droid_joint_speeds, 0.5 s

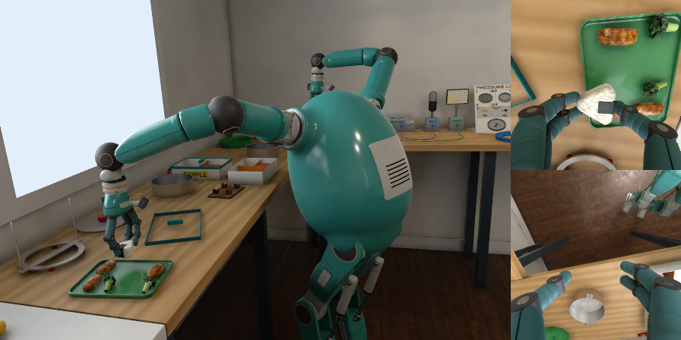R joints 21 127 9 107 -54 83 95, 398 -388 244, 8 3 -100, -34 94 0, 70, tips 0 -44 146, 12 43 147, -12 43 147. L joints 103 137 -116 78 -67 72 75, 135 752 64, 0 0 -100, -51 86 0, 44, tips 0 32 145, 12 -31 147, -12 -26 146. Torso joints 436. Base. Camera -839 1177 507, 71 -66 -26, -69 -72 -7

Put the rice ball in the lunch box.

[-0.01, 0.00, 0.00, 0.00, 0.00, -0.01, 0.00, 0.45, 0.000, 0.000, 0.000, 0.000, 0.000, 0.000, 0.000, 0.000, 0.000, 0.11, -0.15, 0.25, 0.38, -0.21, 0.07, -0.41, 0.77, 0.000, 0.000, 0.000, 0.000, 0.000, 0.000, 0.000, 0.000, 0.000, 0.001, 0.000, 0.000, 0.000]
